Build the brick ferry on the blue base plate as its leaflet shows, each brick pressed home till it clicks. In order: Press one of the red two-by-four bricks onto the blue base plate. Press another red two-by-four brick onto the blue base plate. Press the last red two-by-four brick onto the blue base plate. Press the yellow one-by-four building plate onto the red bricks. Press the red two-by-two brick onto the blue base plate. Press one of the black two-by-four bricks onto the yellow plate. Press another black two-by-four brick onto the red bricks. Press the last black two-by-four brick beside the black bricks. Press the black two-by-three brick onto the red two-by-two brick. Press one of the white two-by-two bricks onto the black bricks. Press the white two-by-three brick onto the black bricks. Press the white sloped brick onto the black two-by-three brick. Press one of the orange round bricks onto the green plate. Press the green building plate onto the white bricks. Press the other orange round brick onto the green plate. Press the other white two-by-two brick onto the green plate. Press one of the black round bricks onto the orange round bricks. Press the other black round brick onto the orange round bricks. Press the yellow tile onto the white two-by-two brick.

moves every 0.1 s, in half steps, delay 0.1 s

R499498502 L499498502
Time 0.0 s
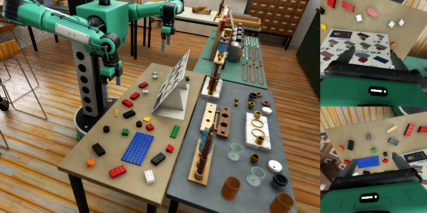C537 R456631449500600499528501596110e366557466 L517618561500600500527500596110e533574651

hold
R496498501
R494496501
R492496500500502500500e493510498
R489496499500504498500e491518496
R487498497e486522495
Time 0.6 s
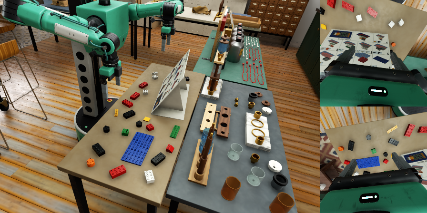C537 R455631449500600499529500596110e365557467 L517618561500600500527500596110e533574651

R484500496502504500500e486522495
R483500496502504500500e484526496
R483500496502504500500e483530496
R481500497502504500500e483530496
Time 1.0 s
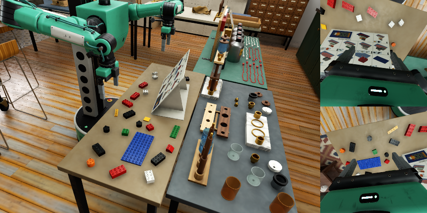C537 R452631447501600501532499595110e362561466 L517618561500600500527500596110e533574651

R481502497502504500500e483534496
R481504497501504498500e483538496
R483506498501504498500e482544494
R484506500502504500500e486542493
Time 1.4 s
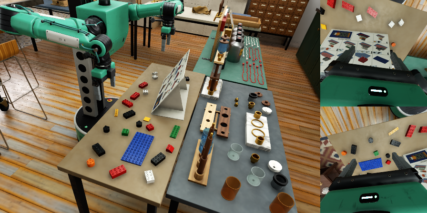C537 R448632446503600502534497594110e357568466 L517618561500600500527500596110e533575651

R486506502502502500500e490544492
R488508503504502499500e492548492
R493508504504502499500e496548491
R495508503e499550490
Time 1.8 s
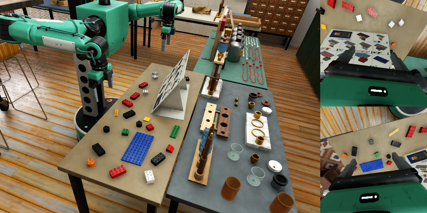C537 R446634446504600504536495593110e353576465 L517618561500600500527500596110e533574651

R499506504502500500500e503550489
R501506506e507550488
R504506507502498500500e510542489
R506504509e515542488
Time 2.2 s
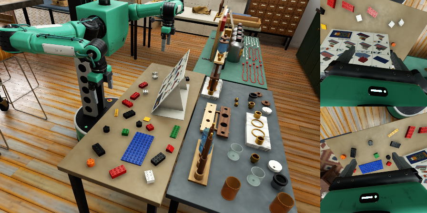C537 R445636446504600506537493593110e353587464 L517618561500600500527500596110e534574651

R510502508500498502500e517544485
R512498505500496500500e519534487
R512498507500496500500e521530486
R512496507498496500500e519530487
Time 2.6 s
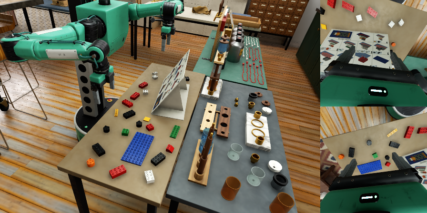C537 R447637447504600507536492593110e355595462 L517618561500600500527500596110e534574651

R514492507496496501500e524526488 Le499500496
R514490507497496503500e526522487
R514488505496496501500e526518487 Le501502496
R514490505496496501500e524516490
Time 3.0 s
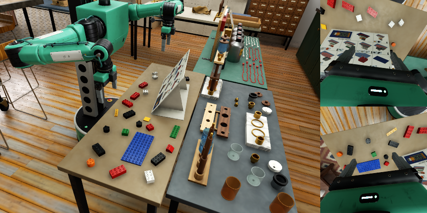C537 R451636448503600506532494594110e359600459 L517618561500600500527500596110e533574651

R513486503496496501500e520508491
R509488504497498503500e520508491
R509486504496498501500e519508493
R509486504496498501500e521510493
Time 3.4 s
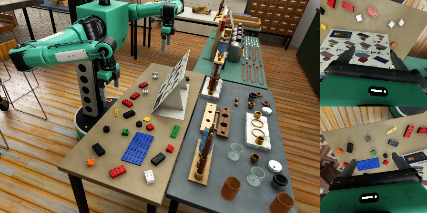C537 R453635448502600503530496595110e364603458 L517618561500600500527500596110e533575651

R509486502496498501500
R505488503496498501500
R505490503
R502492501498498500500
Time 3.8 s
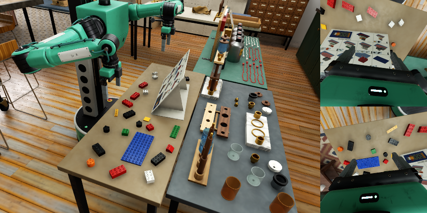C537 R455632449501600501529499596110e367604456 L517618561500600500527500596110e534575651

R502494501498500500500e512504497
R500494502498500500500
hold
hold
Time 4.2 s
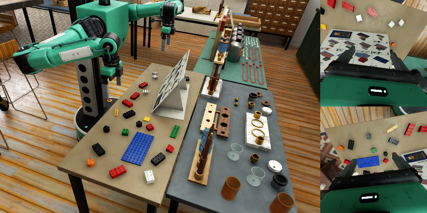C537 R456631448500600500528500596110e368604456 L517618561500600500527500596110e534575651

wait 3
R497496505
hold
hold
R499496502
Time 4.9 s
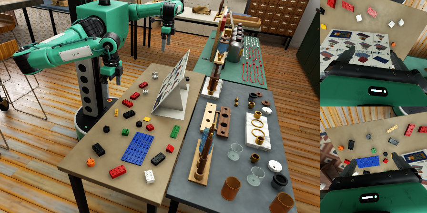C537 R456631449500600500528500596110e368604456 L517618561500600500527500596110e534575651

hold
L493500514500502500500
L483504539500510500500
L472510567500516500500
L464512586500520500500
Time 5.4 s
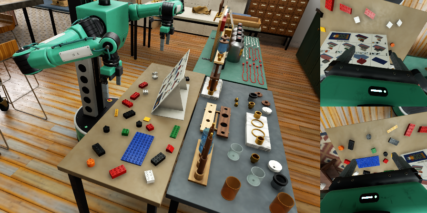C537 R456631449500600500528500596110e368604456 L516618564500600500530500595110e534575654

L462514592500522500500
L463512588500522502500
L465510575500518502500e503508559
L474508558500514502500e499502546
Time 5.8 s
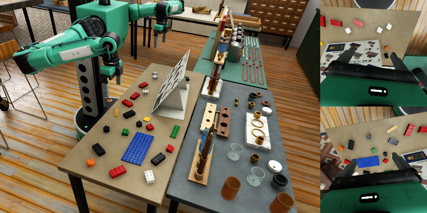C537 R456631449500600500528500596110e368604456 L507622583500600500545500589110e536578669

L481506540500510500500e500502531
L491502521e501506512
Le500504500
hold
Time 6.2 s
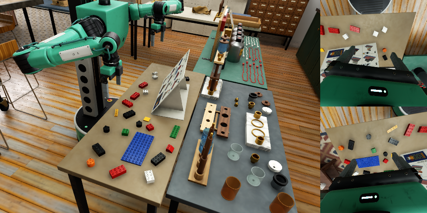C537 R456631449500600500528500596110e368604456 L504623590500600499550500586110e536579676

hold
hold
hold
L499496504
hold
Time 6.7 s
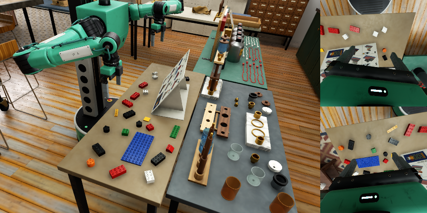C537 R456631449500600500528500596110e368605456 L504623590500600500550500586110e536579676

hold
hold
R499494502 L499496502
R499482502e502482500 L499484502e501484498
R499464502e502462500 L499466502e501466498
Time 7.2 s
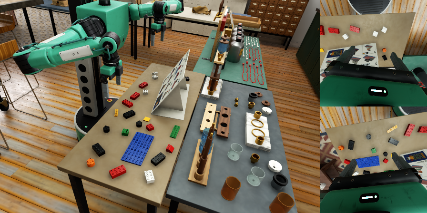C537 R456631449500600500528500596110e368604456 L504622590500600500550500587110e536579676

R499450502e502448500 L497450503e501452498
R497446505e502448500 L497446505e500452498
R499442502e504448499 L499444502e500450498
R499448502e504450499 L499450502e500452498
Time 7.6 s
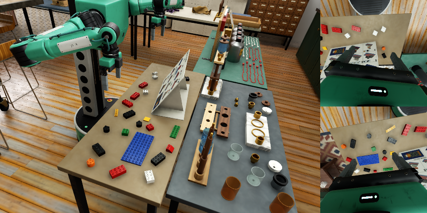C537 R456620449500600500528500596110e368596456 L504612590500600500550500586110e536570676

R500462502e500456500 L499462502e501460498
R499480502e500474500 L499480502e501480498
Le500494498
hold
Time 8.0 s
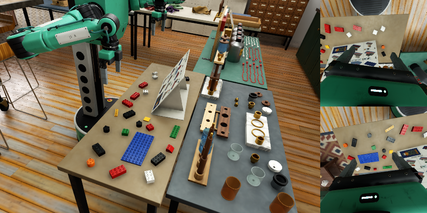C537 R456614449500600500528500596110e368587456 L504606590500600500550500587110e536562676

hold
hold
hold
B500497500
B501491499
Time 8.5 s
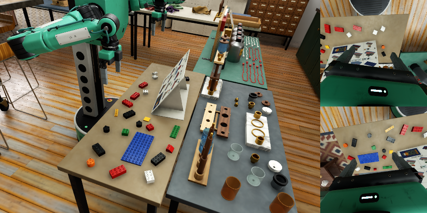C537 R456614449500600500528500596110e368588456 L504606590500600500550500586110e536562676

B502483498
B503475497
B504467496
B505460495
